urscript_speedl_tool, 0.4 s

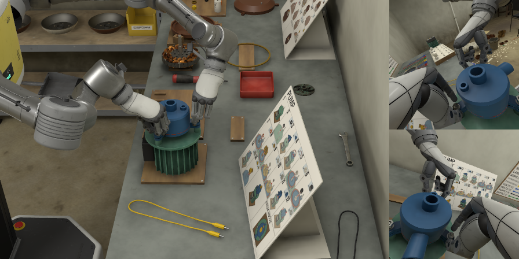R -152 1075 1468, 12 97 19, 93 -4 -37, 9, tips 16 32 134, 16 69 135, 7 47 80, -11 44 71. L -40 1075 1525, -21 98 1, 20 3 98, 9, tips 16 -32 134, 16 -69 135, 7 -46 79, -11 -43 71. Base. Camera 1246, -2 59 81, 100 4 0

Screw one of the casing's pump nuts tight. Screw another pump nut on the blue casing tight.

speedl(in_tool([0.001, 0.000, 0.001, 0.00, 0.00, 0.00]), a=5) # right
rq_move(232) # right
set_thumb([0.000, 0.000, 0.000]) # right
set_index([0.000, 0.000, 0.000]) # right
set_middle([0.000, 0.000, 0.000]) # right
set_ring([0.000, 0.000, 0.000]) # right
speedl(in_tool([-0.002, -0.001, -0.001, -0.03, 0.01, 0.15]), a=5) # left
rq_move(233) # left
set_thumb([0.000, 0.000, 0.000]) # left
set_index([0.000, 0.000, 0.000]) # left
set_middle([0.000, 0.000, 0.000]) # left
set_ring([0.000, 0.000, 0.000]) # left
set_base([0.000, 0.000, 0.000])
